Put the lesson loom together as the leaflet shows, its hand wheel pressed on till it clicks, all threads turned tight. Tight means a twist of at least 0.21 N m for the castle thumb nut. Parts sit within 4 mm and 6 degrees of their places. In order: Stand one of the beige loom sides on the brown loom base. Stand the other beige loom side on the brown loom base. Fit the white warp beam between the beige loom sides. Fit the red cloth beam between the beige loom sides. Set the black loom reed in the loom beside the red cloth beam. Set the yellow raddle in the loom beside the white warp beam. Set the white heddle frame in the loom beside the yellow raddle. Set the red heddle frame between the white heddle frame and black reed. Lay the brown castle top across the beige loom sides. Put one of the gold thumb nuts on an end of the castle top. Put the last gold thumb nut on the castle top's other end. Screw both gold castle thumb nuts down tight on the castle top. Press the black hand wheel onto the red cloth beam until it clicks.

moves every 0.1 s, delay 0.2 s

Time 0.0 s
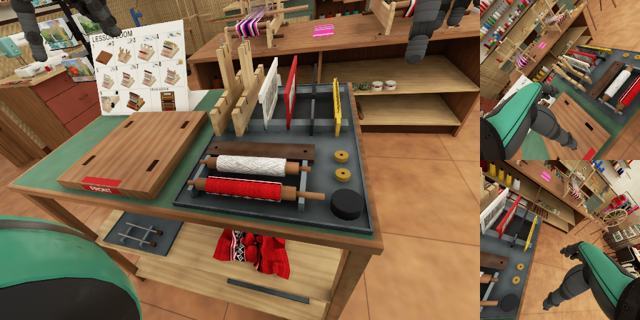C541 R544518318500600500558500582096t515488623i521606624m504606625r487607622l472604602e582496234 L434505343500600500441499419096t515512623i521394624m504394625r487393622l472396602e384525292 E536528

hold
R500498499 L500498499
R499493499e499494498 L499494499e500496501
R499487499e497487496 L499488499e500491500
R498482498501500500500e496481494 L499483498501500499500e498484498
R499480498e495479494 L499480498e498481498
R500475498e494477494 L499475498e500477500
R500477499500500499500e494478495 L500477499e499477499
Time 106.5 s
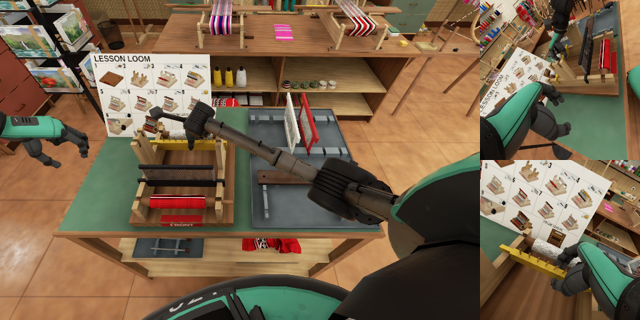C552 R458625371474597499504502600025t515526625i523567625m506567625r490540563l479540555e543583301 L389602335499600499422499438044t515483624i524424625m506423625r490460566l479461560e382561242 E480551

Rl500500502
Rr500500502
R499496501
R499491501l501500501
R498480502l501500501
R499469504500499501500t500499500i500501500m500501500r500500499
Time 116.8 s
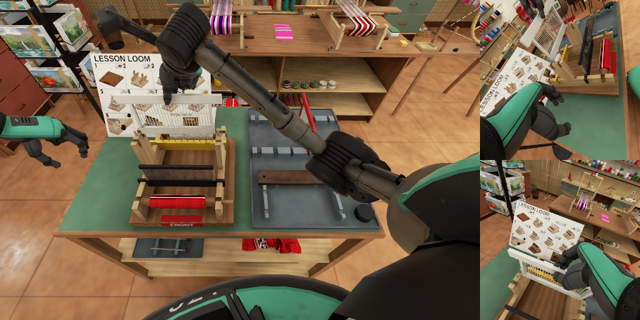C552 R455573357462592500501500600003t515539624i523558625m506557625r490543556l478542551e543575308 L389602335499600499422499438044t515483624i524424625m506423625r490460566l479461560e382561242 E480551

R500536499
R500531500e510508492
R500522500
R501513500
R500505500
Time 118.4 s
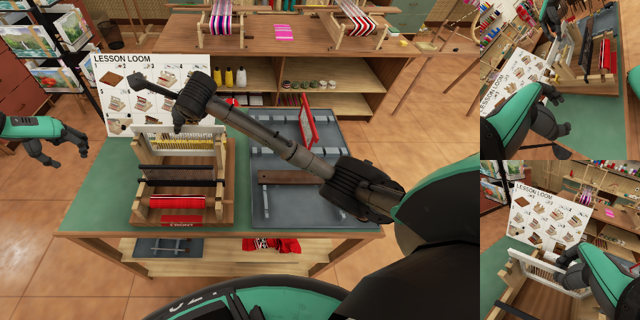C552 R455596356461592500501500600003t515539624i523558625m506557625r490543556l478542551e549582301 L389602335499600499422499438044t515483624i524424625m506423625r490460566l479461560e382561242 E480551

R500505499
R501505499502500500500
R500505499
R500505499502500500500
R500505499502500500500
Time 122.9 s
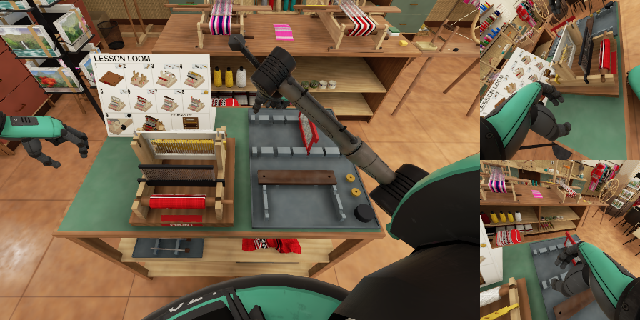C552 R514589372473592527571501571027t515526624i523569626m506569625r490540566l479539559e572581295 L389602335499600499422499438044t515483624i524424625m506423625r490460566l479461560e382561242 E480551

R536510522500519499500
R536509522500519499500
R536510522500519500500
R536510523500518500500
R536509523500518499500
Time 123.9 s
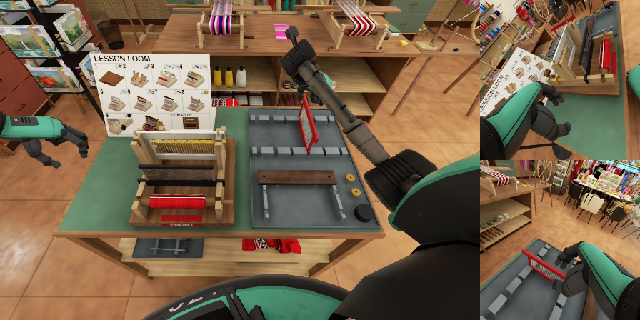C552 R553600395494593537599501513027t515526624i523569626m506569625r490540566l479539559e569577301 L389602335499600499422499438044t515483624i524424625m506423625r490460566l479461560e382561242 E480551

R509524506501505500500
R504517502
R501509500
R500503500500500500500
hold
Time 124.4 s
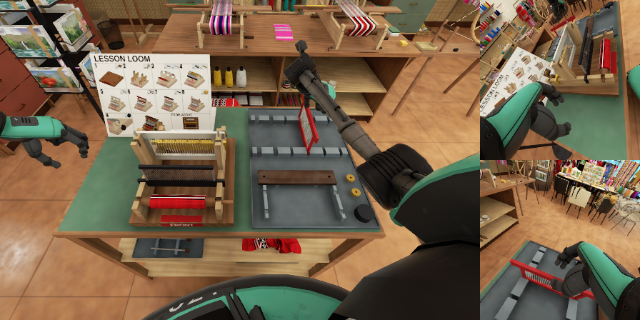C552 R561612400500593537600501498027t515526624i523569626m506569625r490540566l479539559e566577303 L389602335499600499422499438044t515483624i524424625m506423625r490460566l479461560e382561242 E480551

hold
hold
R500500499
hold
hold
hold
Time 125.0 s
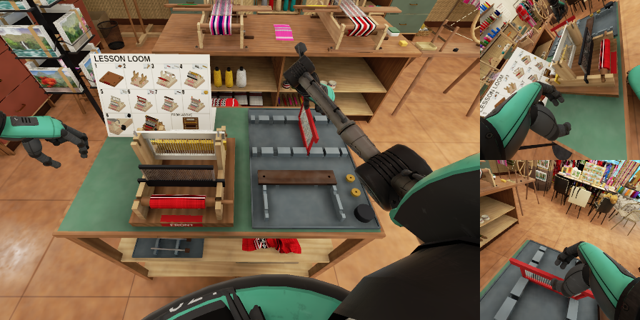C552 R561613400500593537600501498027t515526624i523569626m506569625r490540566l479539559e565577303 L389602335499600499422499438044t515483624i524424625m506423625r490460566l479461560e382561242 E480551

R500509500
R499518500t500504500i500497500m500497500
R499522500499500499500t500506500i500495500m500495500
R500518500i500495500
R500511500t500505500i500494500m500495500
Rt500504500i500494500m500495500
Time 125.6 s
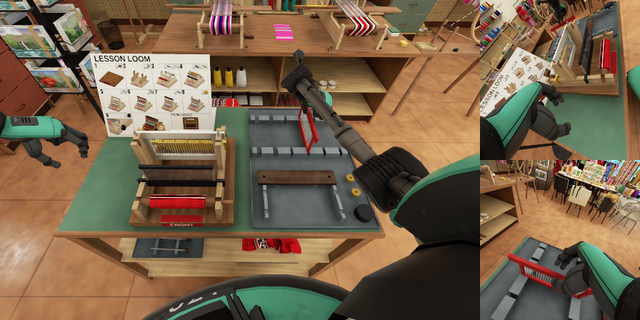C552 R561619400500593537600500498022t515529624i523566626m506566625r490540566l479539559e564578302 L389602335499600499422499438044t515483624i524424625m506423625r490460566l479461560e382561242 E480551

Rt500504500i500494500m500495500
Rt500504500i500494500m500495500
Rt500504500i500494500m500495500
Rt500505500i500494500m500495500
Rt500500499i500499500m500495500
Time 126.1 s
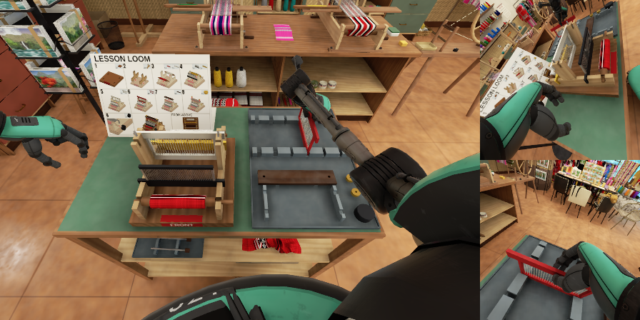C552 R561622400501593537600500498007t515535624i524557626m506558625r490540566l479539559e563578302 L389602335499600499422499438044t515483624i524424625m506423625r490460566l479461560e382561242 E480551

Rt501505498i499496498m500498499
Rt501512496i499494497m500497497r500501498l500500499
Rt502518494i498492497m500495496r500500497l500500497
R500499500t502518494i498492497m500494497l501500497
R500496500i498491497r500500497
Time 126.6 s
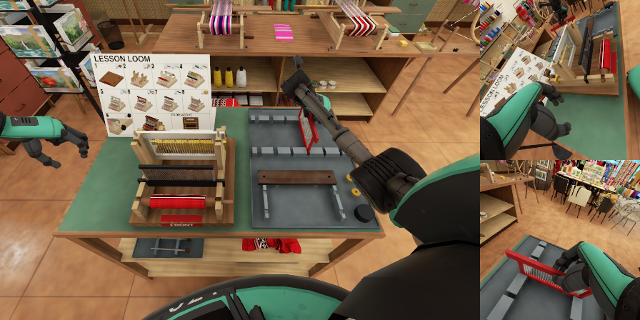C552 R561622400501593536600500498004t515535624i524554626m506555625r490540566l479539559e563578302 L389602335499600499422499438044t515483624i524424625m506423625r490460566l479461560e382561242 E480551

R500493500r500500497l501501498
R500485500l500500498
R500476500r500500497l500500498
R500464500l500500498e507492505
R500456500e508489507
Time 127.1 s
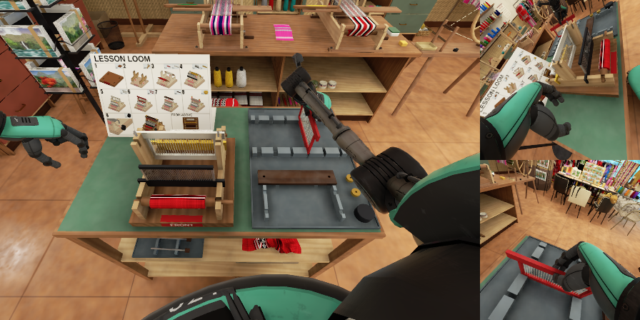C552 R561619400501593536600500498003t515537624i524555626m507555625r490540561l479540555e564578302 L389602335499600499422499438044t515483624i524424625m506423625r490460566l479461560e382561242 E480551

R498452499500498500500m499493496r500501497l500501498
R494452497500496500500
R489456495500492500500
R484461492500489500500
R480469489500485500500r500501499l500501499
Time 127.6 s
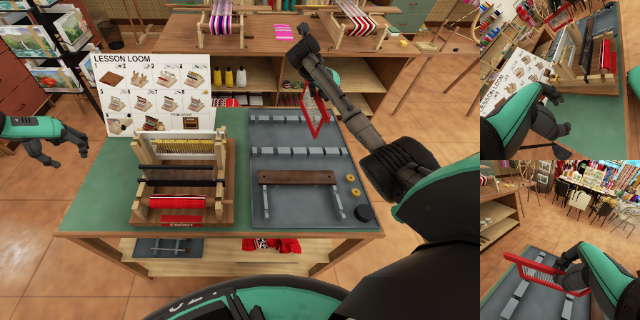C552 R560598400500593537600500501003t515537624i524554626m506555625r490541557l479540552e567574305 L389602335499600499422499438044t515483624i524424625m506423625r490460566l479461560e382561242 E480551

R477476488500483500500
R474481487499482500500e510500496
R474482487499481500500r499502499
R474483487500481500500
R474483487500481501500
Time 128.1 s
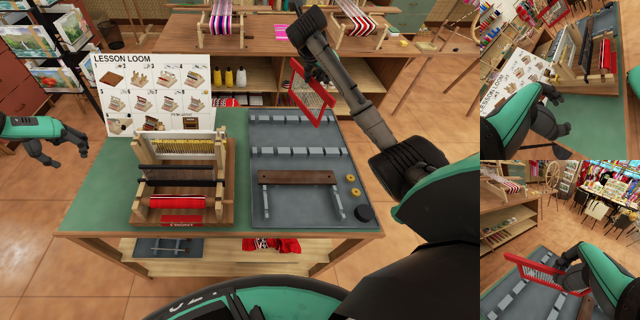C552 R549582395490593536596500527003t515537624i524554626m506555625r490541556l478541551e571573304 L389602335499600499422499438044t515483624i524424625m506423625r490460566l479461560e382561242 E480551

R474483487500481501500
R474483487500481500500
R473483487500481500500
R473483487500481500500
R472483486500481501500
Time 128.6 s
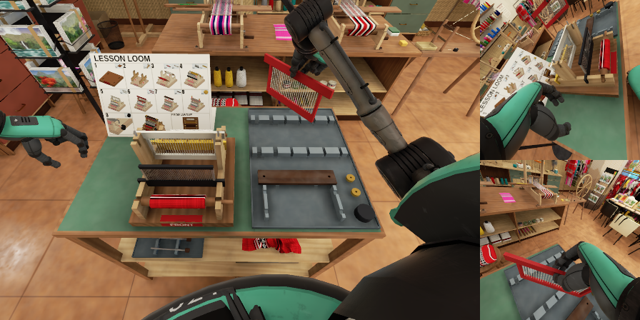C552 R535574388479593531582500557003t515537624i524554626m506555625r490543556l478541551e573573303 L389602335499600499422499438044t515483624i524424625m506423625r490460566l479461560e382561242 E480551

R471484485499481501500e499496503
R468485484499481500500
R465486483500481500500
R460489480500482501500
R457490478500483501500
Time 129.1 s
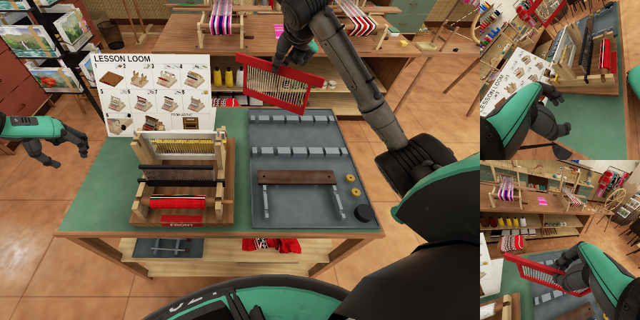C552 R520566381470593522558500581003t515537624i524554626m506555625r490543556l478541551e572571305 L389602335499600499422499438044t515483624i524424625m506423625r490460566l479461560e382561242 E480551

R453493477500485500500
R452495476500486500500
R451498475500488500500e477500507
R451499475500489501500
R451500475500489501500
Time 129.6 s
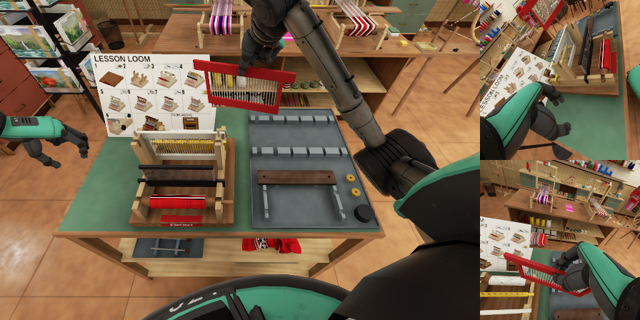C552 R497562369465593512533500594003t515537624i524554626m506555625r490543556l478541551e563572308 L389602335499600499422499438044t515483624i524424625m506423625r490460566l479461560e382561242 E480551

R452499475500489501500
R453501476500489500500
R454502477500490500500
R459506479500491501500
R467508483500493501500t504516494i497491496
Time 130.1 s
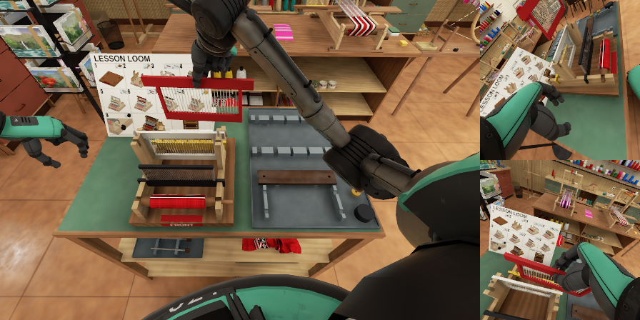C552 R471561357463593506514499599003t515537624i524554626m506555625r490543556l478541551e549572310 L389602335499600499422499438044t515483624i524424625m506423625r490460566l479461560e382561242 E480551

R478511488499495501500
R486512492500497500500e497502498
R494510496500498500500
R498505499
R500502500
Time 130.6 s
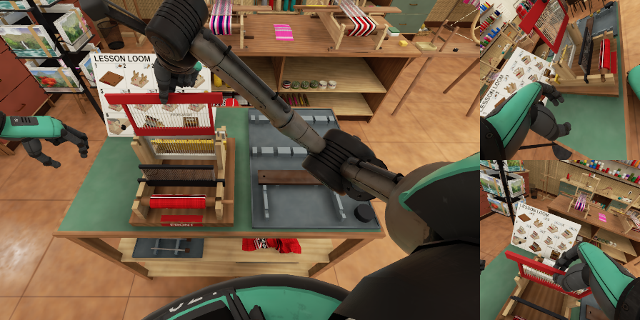C552 R456566349463593501503500600003t515537624i523555626m506555625r490543556l478541551e541573309 L389602335499600499422499438044t515483624i524424625m506423625r490460566l479461560e382561242 E480551

hold
hold
hold
R501502499500501501500
R501506499
R502513499500502501500
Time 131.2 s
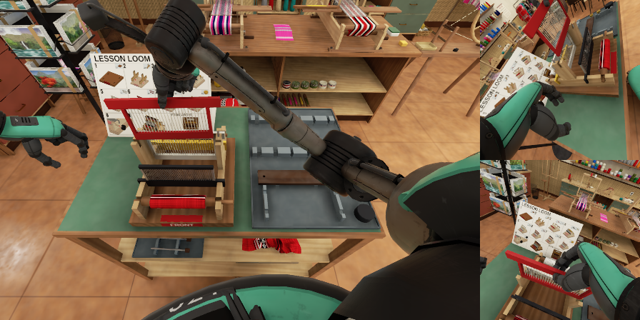C552 R455568349463593501502500600003t515537624i523555626m506555625r490543556l478541551e541574309 L389602335499600499422499438044t515483624i524424625m506423625r490460566l479461560e382561242 E480551

R502519499
R501525499t502516494m500494497
R500529499
R500532500
R500532500
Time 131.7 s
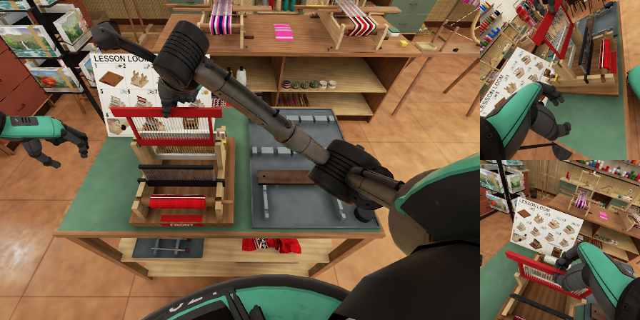C552 R456575348461592502504500600003t515537624i523555626m506555625r490543556l478541551e544577306 L389602335499600499422499438044t515483624i524424625m506423625r490460566l479461560e382561242 E480551

R500529499
R500524499
R500517500
R500510500
R500505500
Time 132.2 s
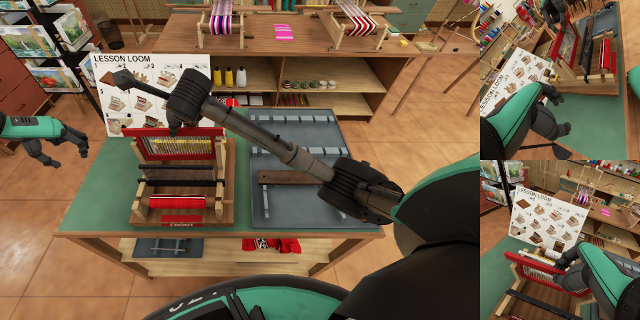C552 R455591348462592501504500600003t515537624i523555626m507556625r490543556l478541551e548583300 L389602335499600499422499438044t515483624i524424625m506423625r490460566l479461560e382561242 E480551

hold
hold
hold
hold
R501499500500501500500e501498502
R501499500500502500500e501498502
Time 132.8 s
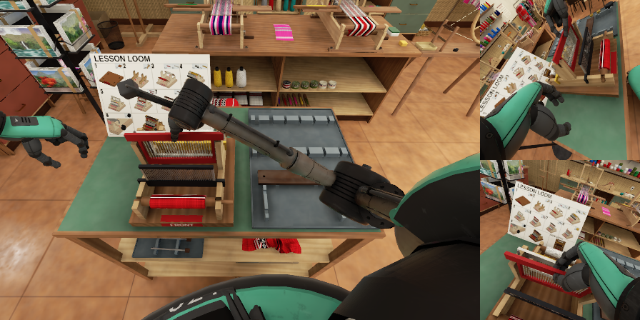C552 R455594348461592502504500600003t515537624i523555626m507556625r490543556l478541551e549584300 L389602335499600499422499438044t515483624i524424625m506423625r490460566l479461560e382561242 E480551

R500500500500502500500
R500500500500502500500
hold
hold
hold
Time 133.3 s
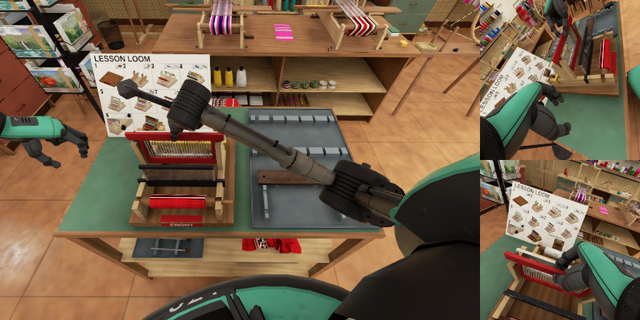C552 R456594349462592503507500600003t515537624i523555626m507556625r490543556l478541551e549583300 L389602335499600499422499438044t515483624i524424625m506423625r490460566l479461560e382561242 E480551

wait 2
R500500499
R500501499
R500503499
R500505500
R500505500
R500505500
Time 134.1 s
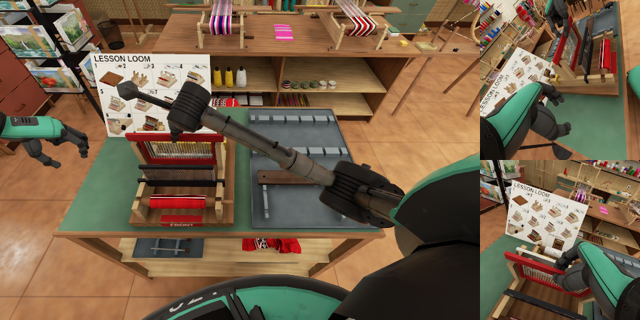C552 R455595348462592503507500600003t515537624i523555626m507556625r490543556l478541551e549584300 L389602335499600499422499438044t515483624i524424625m506423625r490460566l479461560e382561242 E480551

R500504499502500500500
R500504498505500500500
R500503498508500500500
R500504498511500500500t503515495i499491497m499492497
R500504498511500500500
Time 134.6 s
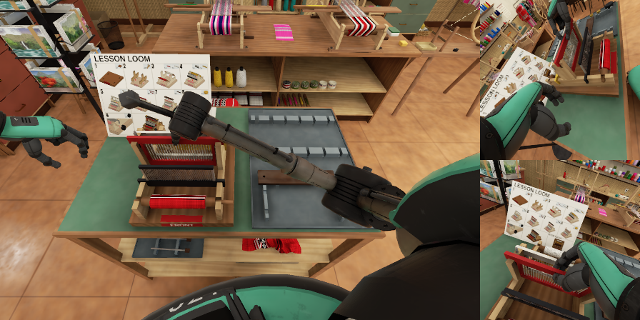C552 R455597348462592507507495600003t515537624i523555626m507556625r490543556l478541551e550584298 L389602335499600499422499438044t515483624i524424625m506423625r490460566l479461560e382561242 E480551

R500504498509500500500
R500504498506500500500
R500505499504500500500
R500505499
R500505500
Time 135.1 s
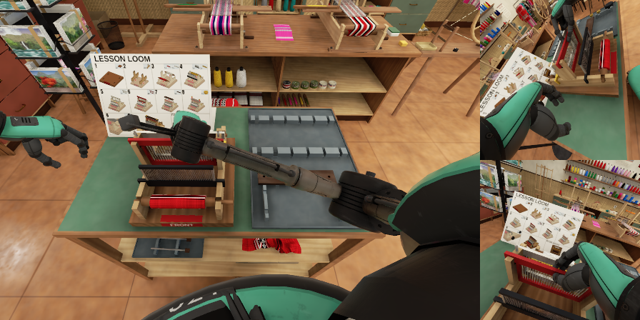C552 R455599348462590521507480598003t516537624i524555626m506555626r490543556l478541551e553586296 L389602335499600499422499438044t515483624i524424625m506423625r490460566l479461560e382561242 E480551

R500504500
hold
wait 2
Rt501508498i499495498m499496498
Rt500501500i500501500m500499500
Rt500499500m500501500
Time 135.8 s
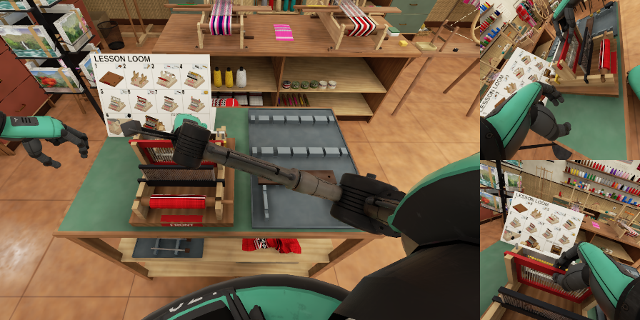C552 R455601348462590522507479598002t516537624i524555626m506555626r490543556l478541551e553587296 L389602335499600499422499438044t515483624i524424625m506423625r490460566l479461560e382561242 E480551

Rt500498500i500501500m500502500
Rt500498500i500502500m500502500
Rt500497500i500503500m500503500
Rt500495500i499507499m500508500r500499504l500500502
Rt500496500i499505499m500508500l500499503
